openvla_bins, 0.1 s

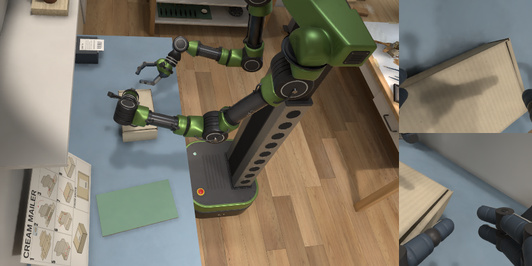R -273 -262 1534, -93 36 -3, -36 -93 -9, 25, tips 0 -21 146, 12 21 147, -12 21 147. L -316 -118 1418, -31 10 94, 33 -92 21, 125, tips 0 71 146, 12 -70 147, -12 -71 147. Base. Camera 1313, 17 -52 -84

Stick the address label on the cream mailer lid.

119 118 133 141 124 132 51 128 128 128 128 128 128 128 128 128 136 131 128 121 127 117 252 128 128 128 128 128 128 128 128 128 128 128 128
